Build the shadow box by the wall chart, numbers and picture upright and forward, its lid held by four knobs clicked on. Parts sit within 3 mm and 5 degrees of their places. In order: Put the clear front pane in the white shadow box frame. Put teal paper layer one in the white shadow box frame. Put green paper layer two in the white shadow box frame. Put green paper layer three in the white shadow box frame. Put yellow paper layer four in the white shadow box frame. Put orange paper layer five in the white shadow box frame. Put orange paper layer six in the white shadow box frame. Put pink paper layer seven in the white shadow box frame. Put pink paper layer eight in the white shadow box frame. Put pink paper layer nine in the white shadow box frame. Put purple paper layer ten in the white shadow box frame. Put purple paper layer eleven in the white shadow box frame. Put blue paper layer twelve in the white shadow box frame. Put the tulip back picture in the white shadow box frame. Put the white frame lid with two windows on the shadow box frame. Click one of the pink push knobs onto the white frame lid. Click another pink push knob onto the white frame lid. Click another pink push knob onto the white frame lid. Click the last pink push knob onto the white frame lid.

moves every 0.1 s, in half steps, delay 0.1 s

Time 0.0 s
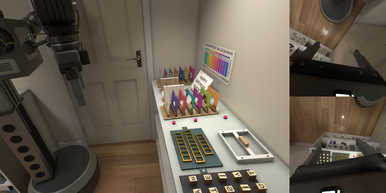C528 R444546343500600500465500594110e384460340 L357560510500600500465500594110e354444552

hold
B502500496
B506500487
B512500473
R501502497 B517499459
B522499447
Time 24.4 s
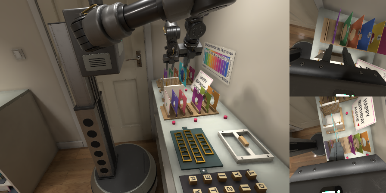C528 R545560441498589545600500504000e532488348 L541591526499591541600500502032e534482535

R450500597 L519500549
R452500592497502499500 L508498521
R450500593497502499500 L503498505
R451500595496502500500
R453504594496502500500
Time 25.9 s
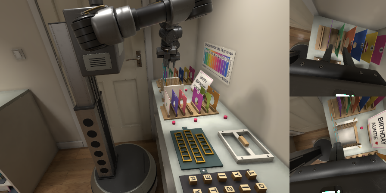C528 R525570481499591540600500502000e540491396 L545591536499591541600500502032e532483545

R500510500500502500500 L499508498
R499518503 L500516500
R497520507 L500526500
R499514510 L500530500e506532506
R500514507 L500528500e505536511
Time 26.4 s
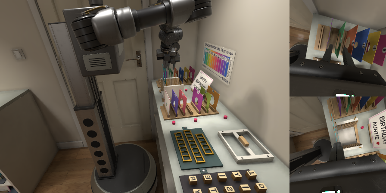C528 R525574482499591540600500502000e541493397 L545595536499591541600500502032e533486545

R500520500 L498522501e502528511
R498528494504500500500e503520489 L498512501e502518506
R500536488509500499500 L500502500500500500468e499504503
R500544486512500500500 L502498499
R500552486513500501500
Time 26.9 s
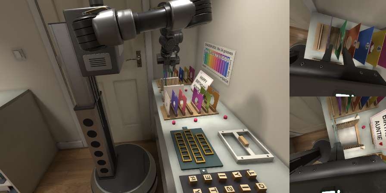C528 R525581481500590543600500502000e541498395 L545599536499591541600500502032e533492547

R502554492
R501554497
R498548501
R498538501
R500524500
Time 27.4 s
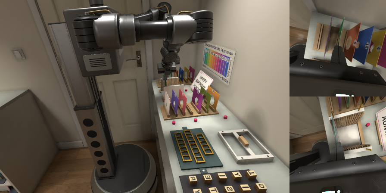C528 R525594480499588547600500502000e542512391 L545599536499591541600500502000e533492547

R500514500500500500515
R500504500
hold
hold
hold
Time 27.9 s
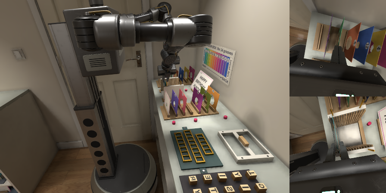C528 R525597480499588547600500502015e542515391 L545599536499591541600500502000e533492547

hold
R502482496500500500517 L500484500
R508466490 L500464500
R529466467 L500438500
R553478441500498500500 L497420499
R572488424 L499402498
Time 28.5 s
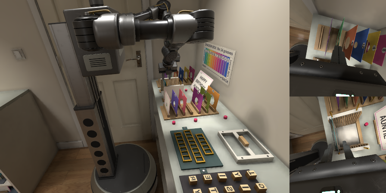C528 R528592477499588547600500502032e542511387 L545592536499591541600500502000e532486548

R578498418 L500394496e468406499
R575502417500498500500 L496394486e466396479
R575502417 L490402469e469410473
R575502417500498500500 L479430440498500501500e483442461
R578500418 L472460414496500500500e497466447
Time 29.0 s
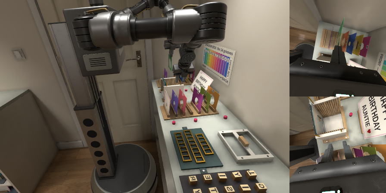C528 R547591456498588547600500503032e540508366 L544566533499591541600500502000e524464546

R581502418 L468484397496500500500e510482433
R578502418500498500500 L468496393496500500500e515492427
R575502420 L465502392494500502500e516498424
R571502425 L466502394
R555502442 L464500395496500500500
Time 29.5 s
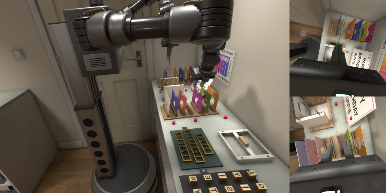C528 R567591435497588548600500505032e536506353 L536561507500593537600500502000e525459529

R537500460 L467504398493500500500
R519500481 L471522417
L480542442
R501500502 L490548469
L498542489e513528483
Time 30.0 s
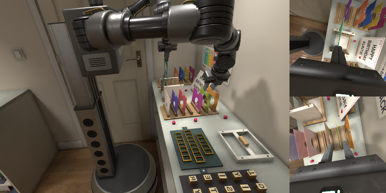C528 R576591425497588548600500505032e535506351 L528565484500594534600500502000e528463511

L500526500e507514496
hold
hold
hold
hold
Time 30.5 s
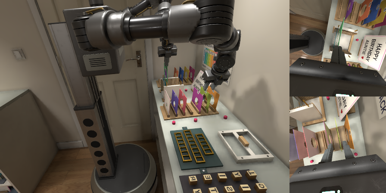C528 R576591425498588547600500505032e535506351 L527571483499594534600500502000e530467508

hold
R500508500 L498510501
R498516501 L497518502497500499500
R498526501 L497518507
R500530500 L499514510
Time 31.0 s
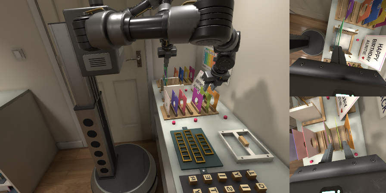C528 R576593425498588547600500505032e535507352 L527572483499594533600500502000e531469508

R499528498 L500516507
R499520498 L500520500
L500528493506500501500
R500504500499500498468 L501534487511500503500
L500544486514500500500
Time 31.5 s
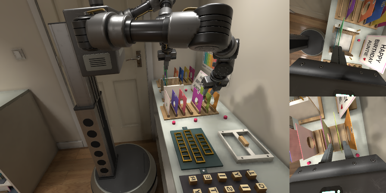C528 R575599425497588547600500505032e536510352 L527578484499594534600500502000e533473507

R500500500500500500500 L500550488513500499500
L497556492
L501556497e508544479
L500550500e507536489
L500540500
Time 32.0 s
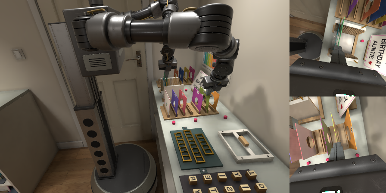C528 R576599425498588547600500505000e536510352 L527591481499591542600500502000e535485496

L498526501
L500512500500500500515
L500504500
hold
hold
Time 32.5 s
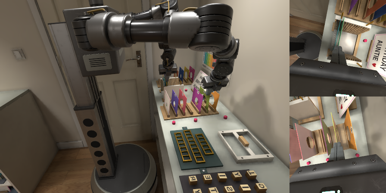C528 R576599425498588547600500505000e536510352 L527597481499591542600500502002e535490495

hold
hold
R500484500 L501480502500500500517
R500464500 L508464509
R498440501 L530464533497500499500
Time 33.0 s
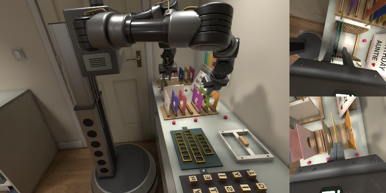C528 R576597425498588547600500505000e536510352 L528594482499591541600500502032e535489495

R498424501 L553478561496500500500
R501410502e493434493 L569490579493500500500
R499398503e490428492 L578500586493500500500
R494394509 L578502586493500500500
R485398517 L577502584494500499500
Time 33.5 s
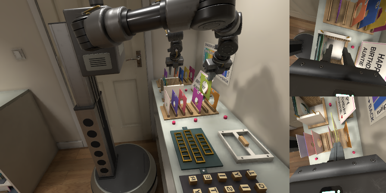C528 R575574426498588547600500505000e534496350 L543591499499593537600501502032e536483513

R466424540498500501500 L574500581494500499500e497514585
R447452562496500500500 L577500584494500499500
R436478578496500500500 L579502587493500500500e492524578
R433492585496502500500 L578504586493500500500e493524564
R432500583496502500500 L576504582494500499500e493522549
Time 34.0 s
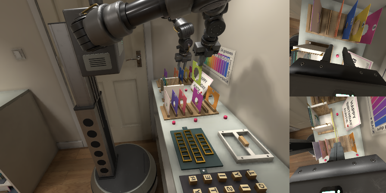C528 R564560439498589545600500504000e534485354 L564591520498595531600501502032e535486534

R432500580 L571500576496500498500e494524539
R431500579497500499500 L556500559496500498500e496526528
R431500581497502499500 L537502540
R432500583497502499500 L520502520499500498500
R429500583497500499500
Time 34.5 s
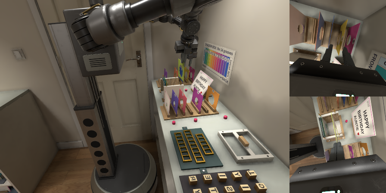C528 R546560461499591542600500502000e538484370 L578592536499596528600501502032e534492543

R431500581496500500500
R433502578496502500500
R447522562
R464542544
R484548520e503526531
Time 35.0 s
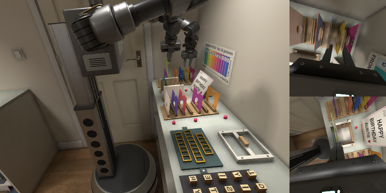C528 R531563480500592539600500501000e539483392 L578592537499596528600500502032e534492543

R495540503e502518515
R499522498e502512506
Re501508502
hold
hold
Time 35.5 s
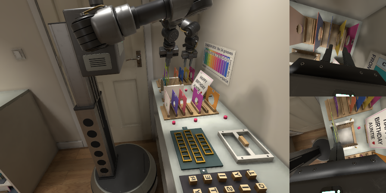C528 R529570482500592539600500502000e539488397 L579592536499596528600500502032e534492543

hold
hold
R501510497 L500506500
R500520500 L500516500
R500520504 L500526500
R501514509 L500530500
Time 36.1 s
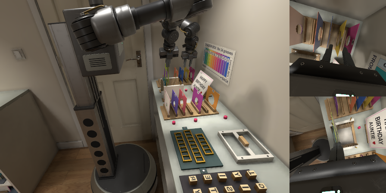C528 R529572481500592539600500501000e540489397 L579593537499596528600500502032e535494543

R502514506 L500526500e502526503
R498520501 L500520500e502530506
R498528494504500500500 L500512500e500518504
R501536487510500501500 L498504501500500500468
R502544485513500501500
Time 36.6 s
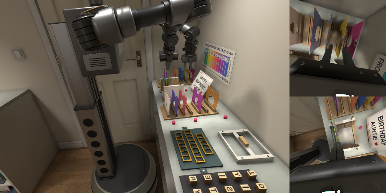C528 R529577482500592540600500502000e540494397 L579599537499596528600500502032e535500543

R500552486513500501500
R499556491
R498556497 L500500500
R498548501
R498540501502500499500
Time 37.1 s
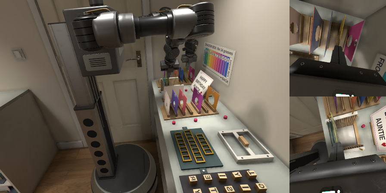C528 R530591479499588547600500502000e542507390 L579599536499596528600500502000e535499544

R500526500
R502514499500500500515
hold
hold
hold
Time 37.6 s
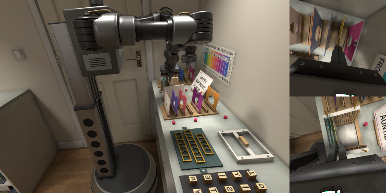C528 R530597480499588547600500502015e542513391 L579599536499596528600500502000e535499543

hold
hold
R501484497500500500517 L500482500
R506468494 L500462500
R526464474 L500434500
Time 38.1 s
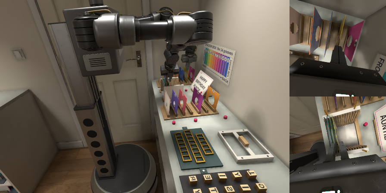C528 R530596480499588547600500502016e542512390 L579598537499596528600500502000e535499544

R548472453 L497416499
R567484437500498500500 L499398498
R574494430 L498392494e483426499
R577502428 L489392486e479414489
R577504428 L472402470e477416486
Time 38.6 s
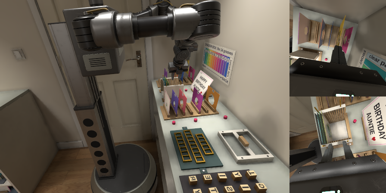C528 R543590468499588547600500503032e542506377 L579576536499596527600500502000e532484546

R576502429500498500500 L451434445498500501500e476426484
R576500429 L434466426496500500500e481446488
R576500429 L425490415494500502500e489470490
R577502428500498500500 L424498413494500502500e494474483
R577502428 L424502413496500500500e495472470
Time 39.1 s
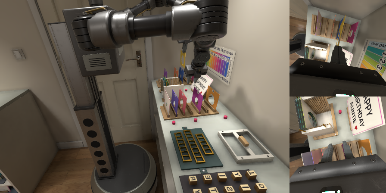C528 R562590449498588547600500504032e539505364 L565561522500597525600500502000e527467543

R576502429 L423502411496500500500e499478465
R574502430 L422500410494500502500e503488463
R570502435 L422500410494500502500e505492459
R555502451500498500500 L424502413494500502500
R536500468 L425506415
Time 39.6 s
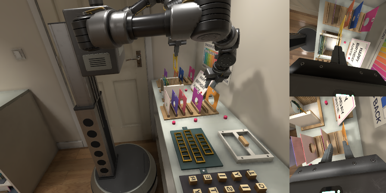C528 R582591430497588547600501505032e538504360 L546561499500598522600499502000e526462534

R516500485 L438524428496500500500
R506500494 L451540445
L475548471497500502500
L491544489
L500528500
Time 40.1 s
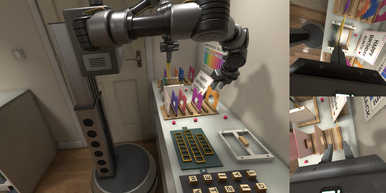C528 R587591425497588548600501506032e539504361 L531567484500598519600500502000e530466522

hold
hold
hold
hold
hold
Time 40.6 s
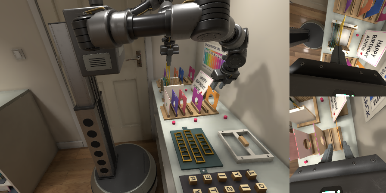C528 R587591426497588547600500506032e539504361 L531571484500598519600500502000e531469522

hold
R500508500 L500510500
R498516501 L500518500
R498526501 L499520503
R500530500 L501514509
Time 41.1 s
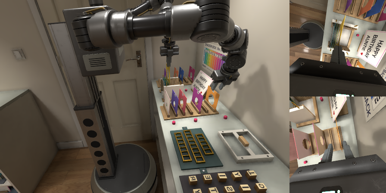C528 R587593426497588547600501506032e539506361 L531573484499598519600500502000e532471522

R500528500 L500514507
R500520500 L499520503e504510491
R500510500 L498528494504500500500
R500504500500500500468 L499534487512500500500
L499542484514500500500
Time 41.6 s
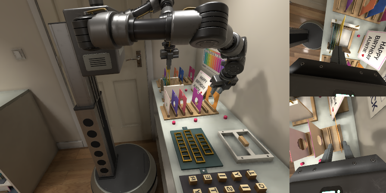C528 R587599426497588547600501506032e539509362 L532578484499598519600500502000e533474520

L500550486512500500500
L500556493506500498500
L499556498
L498550501500500500500
L498540501
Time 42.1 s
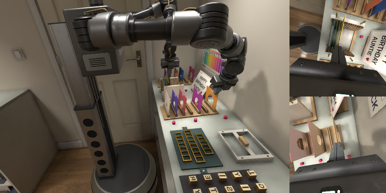C528 R587599426497588547600501506000e539510362 L532591482500596528600500502000e537485509

L500526500
L500512500500500500515
hold
hold
L500500500
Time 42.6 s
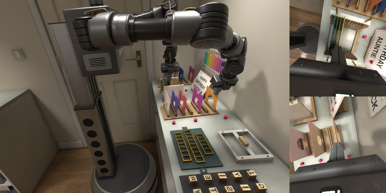C528 R587599426497588547600501506000e539510362 L532597482499596528600500502001e538491508

hold
hold
hold
hold
R500482500 L499482503500500500517
R500462500 L503468508
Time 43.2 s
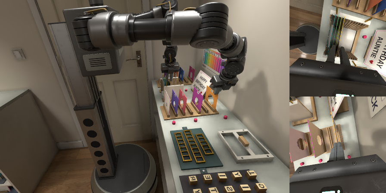C528 R587599426497588547600501506000e539510362 L532597482499596528600500502015e538491508

R500438500 L516466537502500499500e494464532
R497422499 L529474569504500500500e494468551
R500402500 L539486591506500501500e495478567
R498392504 L543496598506500501500
R491394513 L545500602507500500500
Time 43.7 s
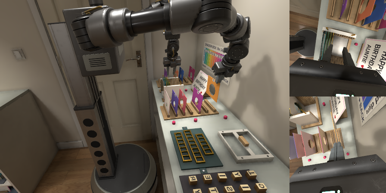C528 R587579426497588547600500505000e538499359 L538591496499595531600500502032e537484518

R481402522 L544500600507500500500
R458426543497500499500 L544500600506500498500
R438456563496500500500 L544500600506500498500e489496557
R426484575496502500500 L543500598506500498500e489500550
R425494580497502499500 L539502591507500500500e489516557
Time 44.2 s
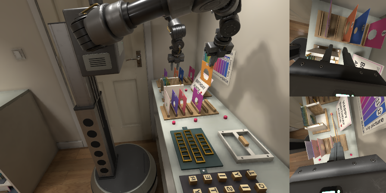C528 R577560436497589545600500505000e535485359 L550591522499593536600500502032e534483536

R422502580496500500500e506492536 L531502572e490520549
R424502578e507490545 L521500548504500500500e495510527
R422498580498502501500 L510498524
R423500577497502499500 L502500506
R423500577496502500500
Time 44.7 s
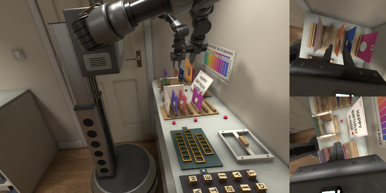C528 R557560457498590543600500503000e537483369 L556591536499592539600500502032e532486545

R424500578
R425500580497500499500
R428504576497500499500
R440520562
R457540541498502501500
